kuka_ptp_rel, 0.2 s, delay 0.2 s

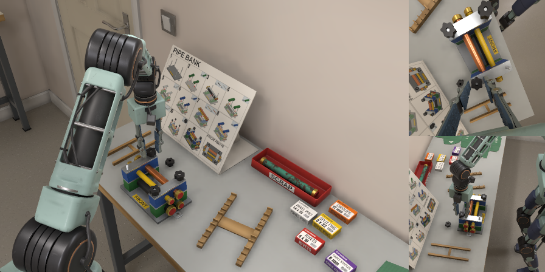R joints -18 42 19 89 -16 52 -29, 501 286 123, -1 0 -100, -95 31 0, 38. Torso joints 426. Base. Camera -139 -493 974, 59 51 -63, 66 -75 0

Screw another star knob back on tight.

PTP_REL {A1 3.83, A2 1.50, A3 5.78, A4 -0.25, A5 -4.69, A6 1.50, A7 -21.90}
